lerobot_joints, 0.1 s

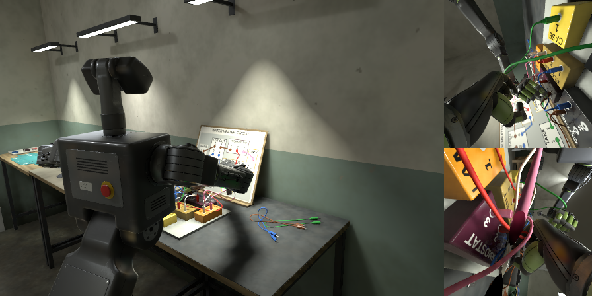R joints 67 7 -74 47 130 -76 -151, 515 104 75, 21 77 -61, -93 35 11, 1, tips 19 33 108, 19 53 110, 7 45 63, -10 43 56, -22 42 51. L joints 60 72 -78 124 125 -13 -122, 454 134 161, 82 -36 -45, 34 93 -13, 12, tips 18 -28 107, 17 -66 108, 6 -43 74, -10 -40 66, -22 -39 59. Torso joints 399. Base. Camera -579 -657 564, 87 45 -21, 46 -89 -4
{"right_j1.pos": 66.7, "right_j2.pos": 7.0, "right_j3.pos": -73.6, "right_j4.pos": 46.9, "right_j5.pos": 130.4, "right_j6.pos": -76.0, "right_j7.pos": -150.9, "right_grip.pos": 1, "right_thumb_x.pos": 18.9, "right_thumb_y.pos": 32.8, "right_thumb_z.pos": 107.6, "right_index_x.pos": 19.0, "right_index_y.pos": 52.8, "right_index_z.pos": 109.5, "right_middle_x.pos": 6.6, "right_middle_y.pos": 45.1, "right_middle_z.pos": 63.1, "right_ring_x.pos": -9.9, "right_ring_y.pos": 42.9, "right_ring_z.pos": 56.0, "right_little_x.pos": -21.9, "right_little_y.pos": 41.9, "right_little_z.pos": 51.1, "left_j1.pos": 59.6, "left_j2.pos": 71.9, "left_j3.pos": -77.9, "left_j4.pos": 123.5, "left_j5.pos": 125.0, "left_j6.pos": -12.6, "left_j7.pos": -121.7, "left_grip.pos": 12, "left_thumb_x.pos": 17.6, "left_thumb_y.pos": -28.0, "left_thumb_z.pos": 106.7, "left_index_x.pos": 17.4, "left_index_y.pos": -65.7, "left_index_z.pos": 107.5, "left_middle_x.pos": 6.4, "left_middle_y.pos": -43.4, "left_middle_z.pos": 74.3, "left_ring_x.pos": -10.0, "left_ring_y.pos": -40.0, "left_ring_z.pos": 65.9, "left_little_x.pos": -21.6, "left_little_y.pos": -38.7, "left_little_z.pos": 59.2, "t1.pos": 398.7, "forward.pos": 0.0, "left.pos": 0.0, "turn_left.pos": 0.0}

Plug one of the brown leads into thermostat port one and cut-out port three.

{"right_j1.pos": 66.5, "right_j2.pos": 6.7, "right_j3.pos": -73.6, "right_j4.pos": 46.3, "right_j5.pos": 130.3, "right_j6.pos": -76.1, "right_j7.pos": -151.4, "right_grip.pos": 0, "right_thumb_x.pos": 18.1, "right_thumb_y.pos": 41.8, "right_thumb_z.pos": 101.7, "right_index_x.pos": 21.8, "right_index_y.pos": 38.8, "right_index_z.pos": 99.6, "right_middle_x.pos": 6.6, "right_middle_y.pos": 44.4, "right_middle_z.pos": 62.7, "right_ring_x.pos": -10.0, "right_ring_y.pos": 43.2, "right_ring_z.pos": 55.8, "right_little_x.pos": -21.5, "right_little_y.pos": 42.0, "right_little_z.pos": 51.2, "left_j1.pos": 59.6, "left_j2.pos": 71.9, "left_j3.pos": -77.9, "left_j4.pos": 123.5, "left_j5.pos": 125.0, "left_j6.pos": -12.6, "left_j7.pos": -121.8, "left_grip.pos": 13, "left_thumb_x.pos": 17.4, "left_thumb_y.pos": -27.2, "left_thumb_z.pos": 106.4, "left_index_x.pos": 17.0, "left_index_y.pos": -66.5, "left_index_z.pos": 107.8, "left_middle_x.pos": 6.4, "left_middle_y.pos": -43.5, "left_middle_z.pos": 74.5, "left_ring_x.pos": -10.0, "left_ring_y.pos": -40.0, "left_ring_z.pos": 66.3, "left_little_x.pos": -21.1, "left_little_y.pos": -38.9, "left_little_z.pos": 59.0, "t1.pos": 398.6, "forward.pos": -0.1, "left.pos": 0.0, "turn_left.pos": 0.0}
